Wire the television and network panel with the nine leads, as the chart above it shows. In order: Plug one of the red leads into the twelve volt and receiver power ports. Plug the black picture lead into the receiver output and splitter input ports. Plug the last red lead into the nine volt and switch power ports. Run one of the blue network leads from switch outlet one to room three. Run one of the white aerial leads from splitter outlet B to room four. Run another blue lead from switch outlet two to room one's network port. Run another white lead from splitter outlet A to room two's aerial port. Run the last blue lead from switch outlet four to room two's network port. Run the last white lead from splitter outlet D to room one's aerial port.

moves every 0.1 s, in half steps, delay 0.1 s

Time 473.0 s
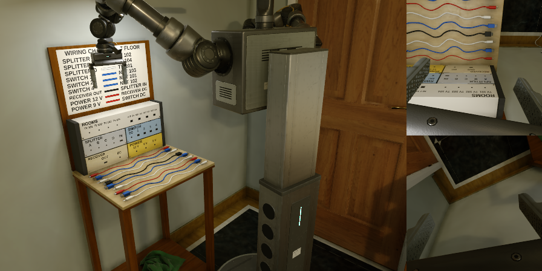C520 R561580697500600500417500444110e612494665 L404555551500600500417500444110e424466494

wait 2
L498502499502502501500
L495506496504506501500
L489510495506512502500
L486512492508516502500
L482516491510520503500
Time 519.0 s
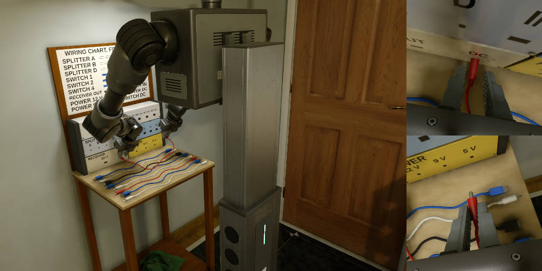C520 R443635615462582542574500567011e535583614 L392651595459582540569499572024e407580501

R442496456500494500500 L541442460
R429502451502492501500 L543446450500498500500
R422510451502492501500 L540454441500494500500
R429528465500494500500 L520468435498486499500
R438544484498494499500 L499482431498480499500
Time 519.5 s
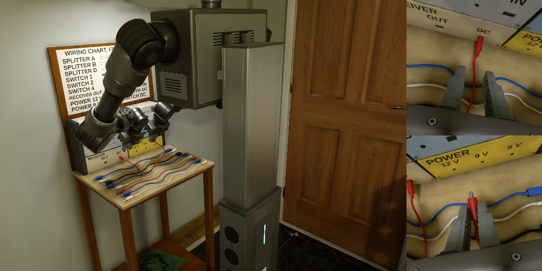C520 R426636604459582541570500571011e519582610 L402637582458582540567499574024e404584488

R450560509 L473496426498474499500
R457566525 L457504425499468502500
R464560531 L451506432499468502500
R471546529499500502500 L456506444498474499500
R479530523 L468506458498480499500
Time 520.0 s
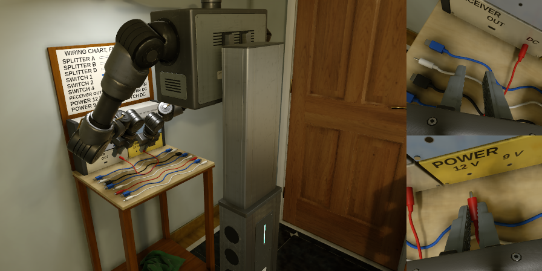C520 R414651608459582540569500572011e505577607 L393637564450582527547499588024e404588475

R487520515 L481504472499486502500
L492500485
hold
L500500500
hold
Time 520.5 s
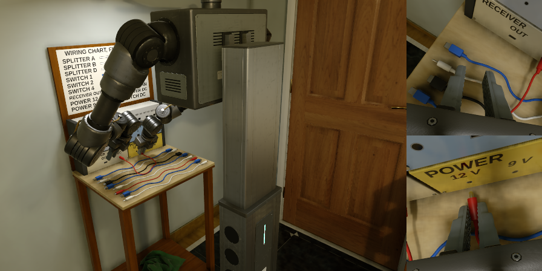C520 R411655610458582540569500572011e501576605 L389637558447582523540500592024e403588471

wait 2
R499500502
R496500505
R494500507
R492500506502500501500
R493500509
R493500509
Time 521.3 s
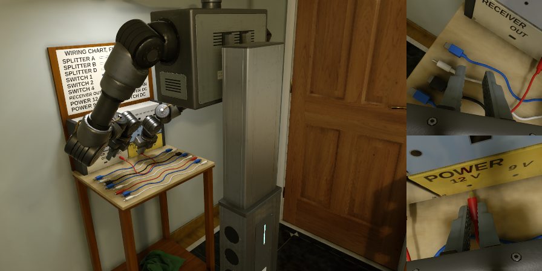C520 R410655611458582540569500572011e500576605 L389637558447582523540500592024e403588471

R491500508
R491500508
R491500508
R491500510500500500500
R488500511
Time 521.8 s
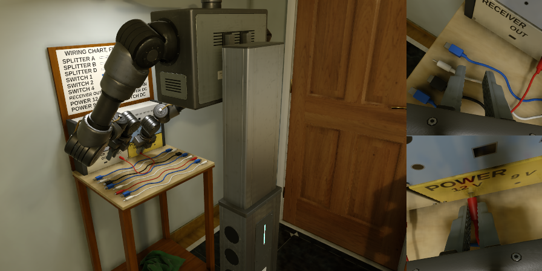C520 R409655613458582540569500573011e498575604 L390637558447582523540500592024e403588471

R488500513
R485500515
R482500518
R482500520
R498502501500500500500
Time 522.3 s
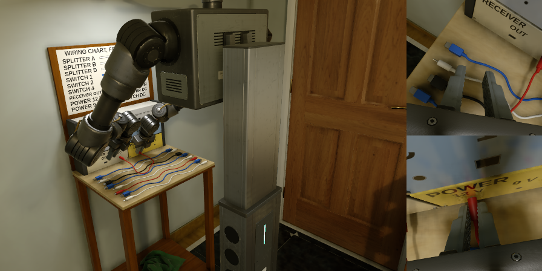C520 R407655614459582539569499573011e496574603 L390637558447582523540500592024e403588471

R498502501501500502500
hold
hold
R497500503
hold
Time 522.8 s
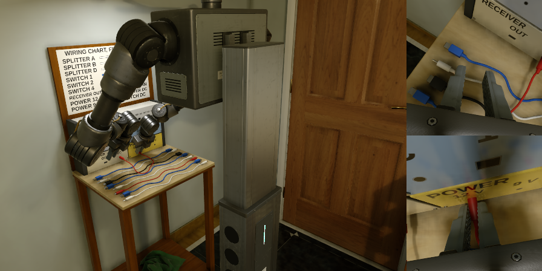C520 R407655614459582540569499573011e497574603 L390637558447582523540500592024e403588471

hold
R499500502
R502500499
hold
hold
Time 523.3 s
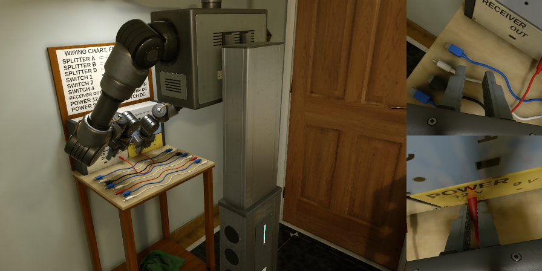C520 R407655614458582540568500573011e497574604 L389637558447582523540500592024e403588471

hold
R503500497500500500526 L501498498500498500513
L499496498500496500500
L499496498500494500500
L499494496500494500500
